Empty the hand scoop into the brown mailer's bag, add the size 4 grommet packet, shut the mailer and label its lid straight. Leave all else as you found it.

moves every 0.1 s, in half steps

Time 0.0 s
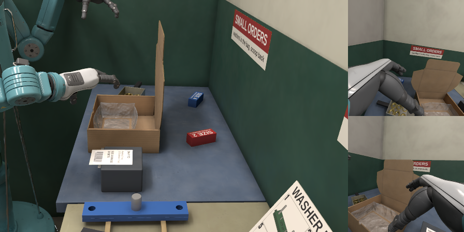C525 R455586468513566574588458522096t515488623i521606624m504606625e363592430 L440555577535561429407511464096t515512623i521394624m504394625e369593590

hold
B499495500
B498483498
B495468497
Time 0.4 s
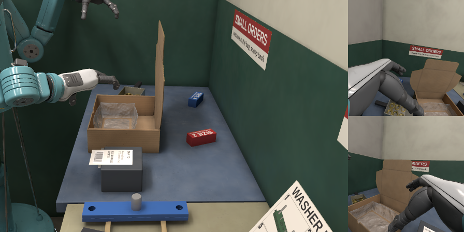C525 R455586466513566574588458522096t515488623i521606624m504606625e363592427 L440555574535560428407511464096t515512623i521394624m504394625e369593587

B493455496
B493450495
B493453495
B494461496
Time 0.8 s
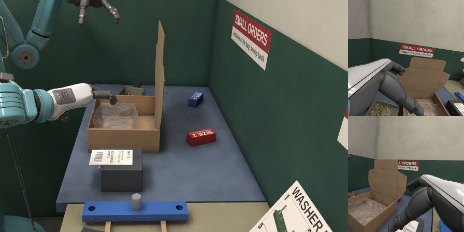C525 R457586442514566574588458521096t515488623i521606624m504606625e364592406 L444554551534561428407511465096t515512623i521394624m504394625e373593566

B497475498
B499491499
hold
hold
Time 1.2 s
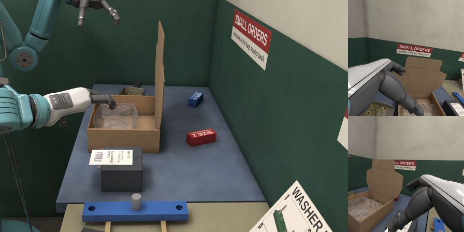C525 R458586436514566574588458520096t515488623i521606624m504606625e364592399 L445555545534561428407511466096t515512623i521394624m504394625e374593559

hold
hold
hold
hold
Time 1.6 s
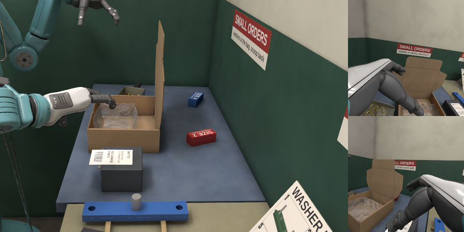C525 R458586436514566574588458520096t515488623i521606624m504606625e364592399 L445555545534561428407511466096t515512623i521394624m504394625e374593560

hold
hold
Lt500502499i500498499
Lt500508497i500491496m500495498
Lt499515492i500485491m500486492
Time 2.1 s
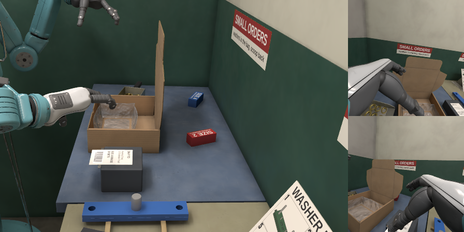C525 R458586436514566574588458520096t515488623i521606624m504606625e364592399 L445555544534561428407511466096t515514622i521394624m504393625e374593559

Lt500519487i500478485m500483489
Lt500517487m500485488
Lt502510490i500491491m500491492
Lt500505495i500495495m500492493
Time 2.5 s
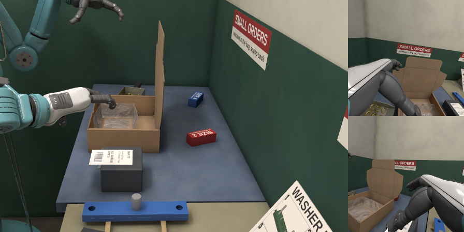C525 R458586436514566574588458520096t515488623i521606624m504606625e364592399 L445555544534561428407511466096t515535609i521373610m504375612e374593559

Lt498502498
Lt499500500i500499500m500499500
L501504506504502501500t500494506i500507506m500508507e496498515
L504512515508502501500t501488509i500512510m500512510e486496540
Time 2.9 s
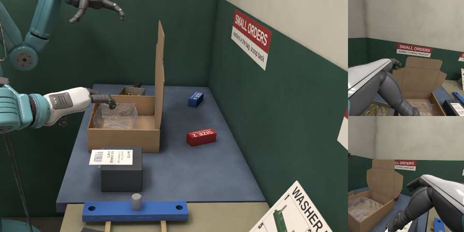C525 R458586436514566574588458520096t515488623i521606624m504606625e364592399 L445555545533561428407511466096t515535608i521372609m504372611e373593560

L510524528516506503500t500488509i500513510m500513509e477490569
L513536543524510504500t500490506i500512508m500511507e473482583
L518542553531512507500i500507504m500505503
L519548560533512507500t500496502i500505503m500504503
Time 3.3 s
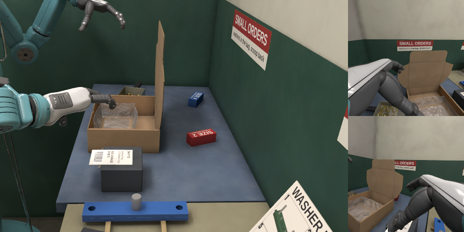C525 R458586436514566574588458520096t515488623i521606624m504606625e364592399 L447562553527573438404513474096t515522617i521387620m504386621e369590575

L519550560536512506500t500497502
L519550560536512506500i500502501m500501501
L519550558536512506500t500494501i500509503m500505501
L521552556536512506500t500501500i500500499m500501500
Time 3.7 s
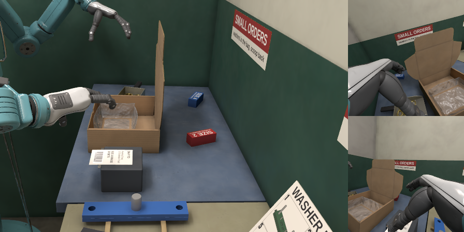C525 R458586436514566574588458520096t515488623i521606624m504606625e364592399 L451573567518588456402514487096t515518620i521391622m504389622e367586584

L525560546536512506500t500500501i500498499m500499500
L529568535536512506500t500501500
L534576526536512506500t500499500m500499500
L538580518536512506500
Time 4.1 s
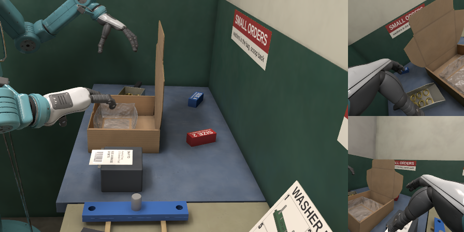C525 R458586436514566574588458520096t515488623i521606624m504606625e364592399 L457588576511597479401511499096t515517620i521389621m504388623e367583588

L541584513536512506500
L541586511536512506500
L539584510536512506500
L537582510534512505500
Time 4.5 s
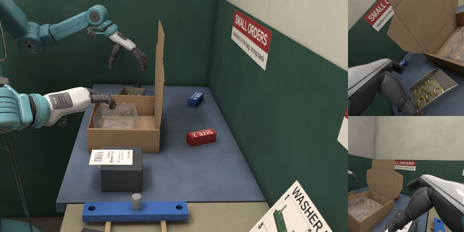C525 R458586436514566574588458520096t515488623i521606624m504606625e364592399 L464604579506600501401506509096t515517620i521389621m504388623e371583587

L529566509528510504500
L521546505520506503500
L512526504
L504510501504500501500
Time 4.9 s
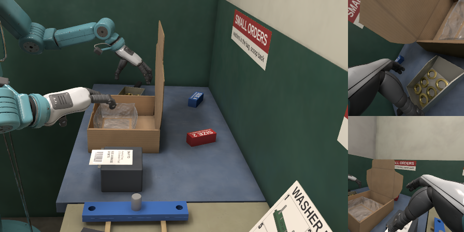C525 R458586436514566574588458520096t515488623i521606624m504606625e364592399 L470617581503598519401500516096t515517620i521389621m504388623e375583584

L500502500
hold
hold
E503499
E521492
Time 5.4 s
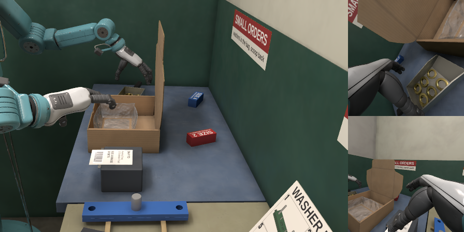C525 R458586436514566574588458520096t515488623i521606624m504606625e364592399 L470617581503598519401500516096t515517620i521389621m504388623e375583584

E548481
E570472
E573470
E553478
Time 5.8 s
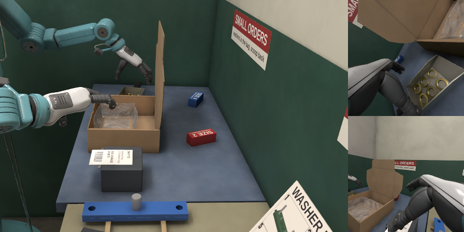C525 R458586436514566574588458520096t515488623i521606624m504606625e364592399 L470617581503598519401500516096t515517620i521389621m504388623e375583584

hold
hold
hold
hold
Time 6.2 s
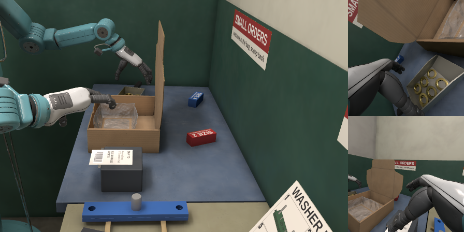C525 R458586436514566574588458520096t515488623i521606624m504606625e364592399 L470617581503598519401500516096t515517620i521389621m504388623e375583584

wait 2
L500508500
L500516500
L500528500
L499538502499502497500
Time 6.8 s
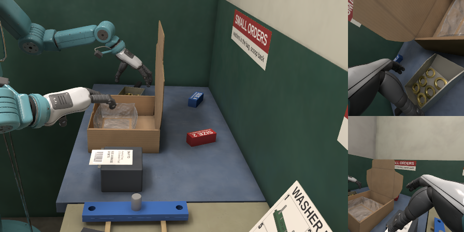C525 R458586436514566574588458520096t515488623i521606624m504606625e364592399 L470620581503598519401500516096t515517620i521389621m504388623e374583584

L496544503
L496546503
L499540502
L500532500t500498501i500501501m500503501
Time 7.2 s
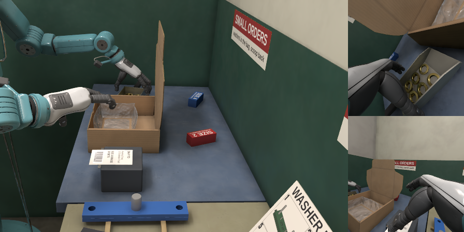C525 R458586436514566574588458520096t515488623i521606624m504606625e364592399 L469629582504598519401501517096t515517620i521389621m504388623e373585582

L500518500t500493504i500507504m500509503
L500508500t500490504i500511504m500512502
L500502500t500490503i500513503m500511501
Lt500489501i500510501m500510500
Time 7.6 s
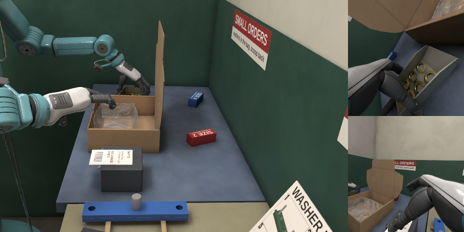C525 R458586436514566574588458520096t515488623i521606624m504606625e364592399 L469632582504598519401501517095t515509624i521399625m504400625e373585581

Lt501503499i500501500
Lt501507498i500502500m500501500
Lt500496502i500509502m500503501
Lt500478504i500519502m500508501
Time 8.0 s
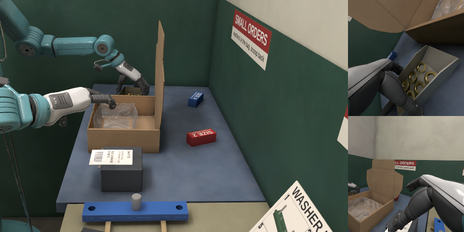C525 R458586436514566574588458520096t515488623i521606624m504606625e364592399 L469632582504598519401501517091t515510623i521404625m504404625e373585581

Lt501466503i499523501m500512500
hold
Lt501468503i499526499m500515499
L499500502
L499490502
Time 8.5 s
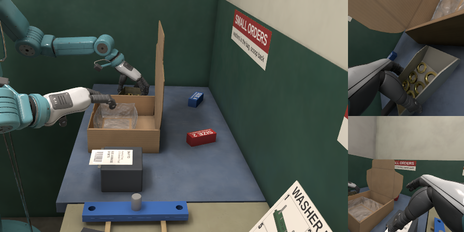C525 R458586436514566574588458520096t515488623i521606624m504606625e364592399 L469632582504598519401501517084t515506625i521407626m504407626e373585582

L500480500
L502464501
L502456501
L500460500
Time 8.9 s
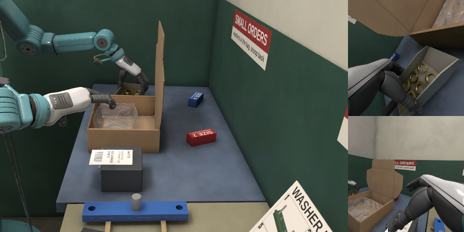C525 R458586436514566574588458520096t515488623i521606624m504606625e364592399 L469626582504598519401501517084t515506625i521407626m504407626e373584583

L500472500
L500486500
hold
hold
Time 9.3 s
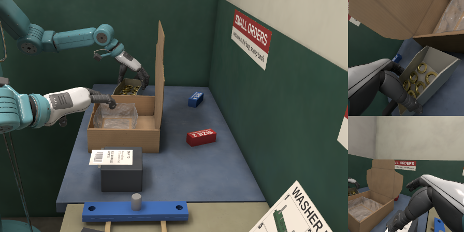C525 R458586436514566574588458520096t515488623i521606624m504606625e364592399 L469622582504598519401501517084t515507625i521407626m504407626e373584584

L500482496500498500500
L499464490500494500500
L498446478500492500500
L496438466502490501500
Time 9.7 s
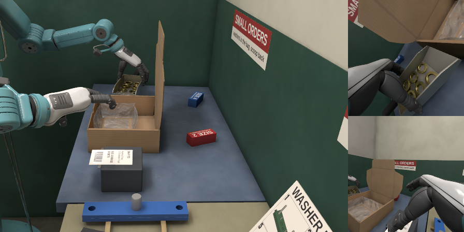C525 R458586436514566574588458520096t515488623i521606624m504606625e364592399 L469616580503598519401501513084t515507625i521407626m504407626e374583584

L494448444502490501500
L492468427500492500500
L493484418500494500500
L492492420502494501500
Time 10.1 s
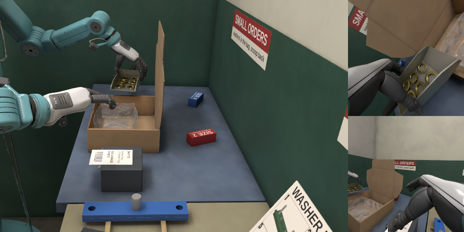C525 R458586436514566574588458520096t515488623i521606624m504606625e364592399 L468608568502598520400501508084t515507625i521407626m504407626e378585578

L495494435506494501500
L497494455511496501500
L499494477513500501500
L500494488514502499500
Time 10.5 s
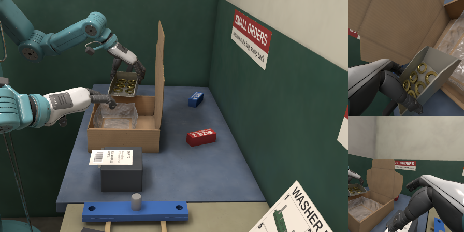C525 R458586436514566574588458520096t515488623i521606624m504606625e364592399 L467607556501596526400500504084t515507625i521407626m504407626e381586571

L498494495514500499500
L498494495514500499500
L499494493514500499500
L501494494514500499500
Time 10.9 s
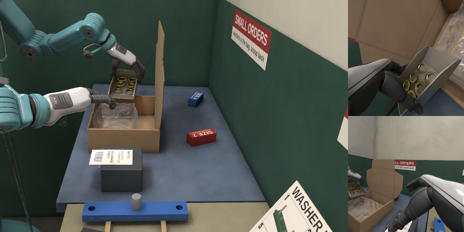C525 R458586436514566574588458520096t515488623i521606624m504606625e364592399 L467606555502593537400500504084t515507625i521407626m504407626e382586570

L501494494513500501500
L499494493513500501500
L499494493514500499500
L499494493514500499500
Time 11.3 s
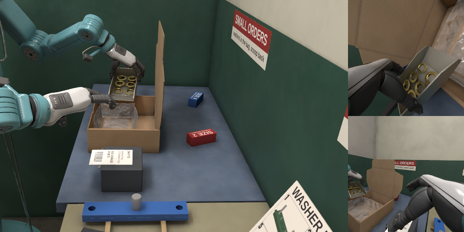C525 R458586436514566574588458520096t515488623i521606624m504606625e364592399 L467604554502589546400500504084t515507625i521407626m504407626e384586569

L499494493513500501500
L500496491513500501500
L499496490514500499500
L499496490514500499500
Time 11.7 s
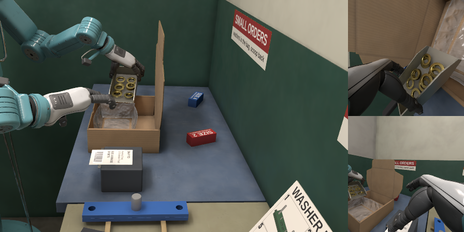C525 R458586436514566574588458520096t515488623i521606624m504606625e364592399 L467604553502584554400500504084t515507625i521407626m504407626e385585567

L499496490514500499500
L500496491516500500500
L500494488516500500500
L501494487516500500500
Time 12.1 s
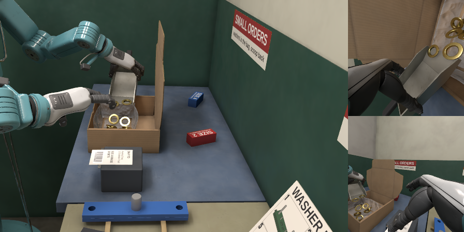C525 R458586436514566574588458520096t515488623i521606624m504606625e364592399 L467602551503577564400500504084t515507625i521407626m504407626e387585565

L499494486519500499500
L498492483522502498500
L499492481523500499500
L499490481523500499500
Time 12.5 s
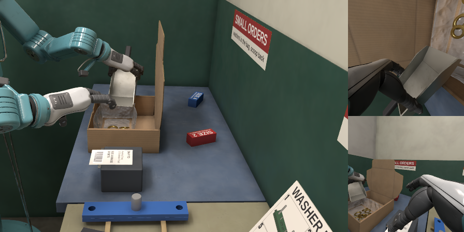C525 R458586436514566574588458520096t515488623i521606624m504606625e364592399 L466601548503566575400500504084t515507625i521407626m504407626e390584562

L499490481523500499500
L498490478523500499500
L499490477523500499500
L499490477523500499500
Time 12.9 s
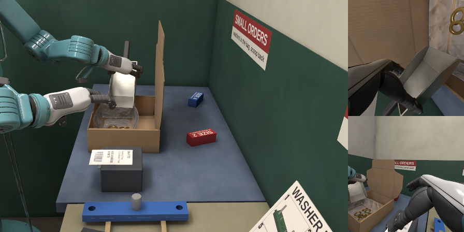C525 R458586436514566574588458520096t515488623i521606624m504606625e364592399 L466598544504552585400500504084t515507625i521407626m504407626e392583557

L500492484519500499500
L500494488512500500500
L500498496506500501500
Lt500468503m500513499
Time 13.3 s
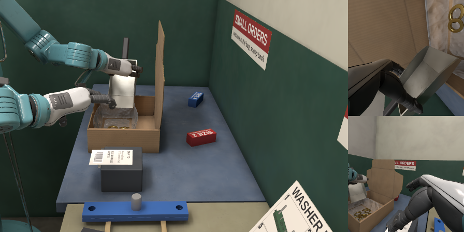C525 R458586436514566574588458520096t515488623i521606624m504606625e364592399 L466597542504544590400500504084t515507625i521407626m504407626e394582554

hold
hold
L499498502494500499500
L499498506487500499500
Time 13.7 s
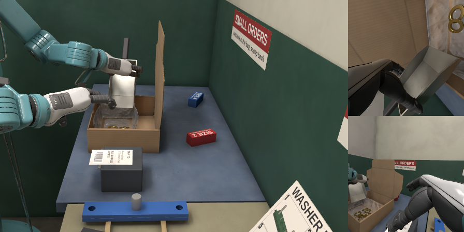C525 R458586436514566574588458520096t515488623i521606624m504606625e364592399 L466597542504546589400500504084t515507625i521407626m504407626e394582554

L499498513479500500500
L499498518471500502500
L500496521465500501500
L499498522462500502500
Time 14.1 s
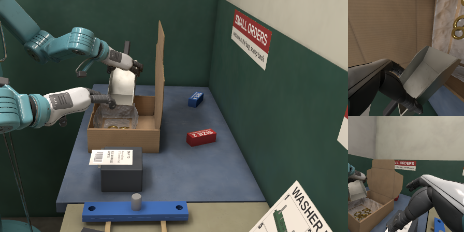C525 R458586436514566574588458520096t515488623i521606624m504606625e364592399 L466597545503564576400500504084t515507625i521407626m504407626e391583558

L500498525462500502500
L501500530462502502500
L503508545463502500500
L504516564462502502500
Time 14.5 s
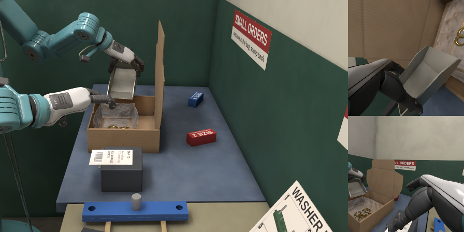C525 R458586436514566574588458520096t515488623i521606624m504606625e364592399 L466599553503583556400500506084t515507625i521407626m504407626e387585564

L506526581462504502500e462500561
L508532593462504502500
L507536598464504503500
L508542593467506502500
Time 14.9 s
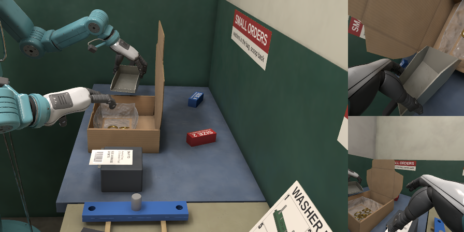C525 R458586436514566574588458520096t515488623i521606624m504606625e364592399 L468607571502595531400500509084t515507625i521407626m504407626e379585577

L507554577474508502500
L506570558481508501500
L506576535490508501500
L504572518497506501500
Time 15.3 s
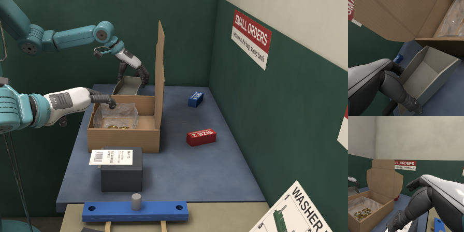C525 R458586436514566574588458520096t515488623i521606624m504606625e364592399 L469619581503598519401500514084t515507625i521407626m504407626e374584583

L501558507501504498500
L500542500
L499530497
L498522499t499477503i500519500m500510499
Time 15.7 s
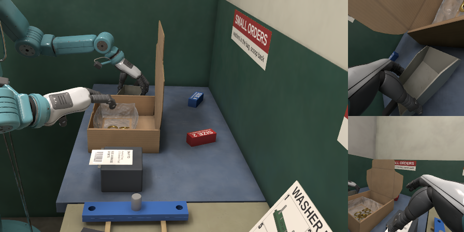C525 R458586436514566574588458520096t515488623i521606624m504606625e364592399 L469629582504598519401501516084t515507625i521407626m504407626e373585581

L500514500t500492502i500506501m500503500
Lt500501500i500499500m500499500
Li500499500m500499500
L498502499499500502500t501500500i500499500m500498500
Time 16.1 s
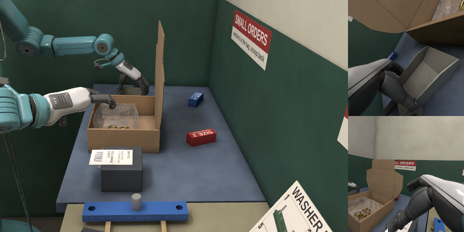C525 R458586436514566574588458520096t515488623i521606624m504606625e364592399 L470631582504598520401501516090t515510624i521405626m504405626e372585581

Lt501500500i500498500m500498500
L500500500t501504498i500493500m500493500
Lt500511495i500488498m500487499
L500494500t500508496
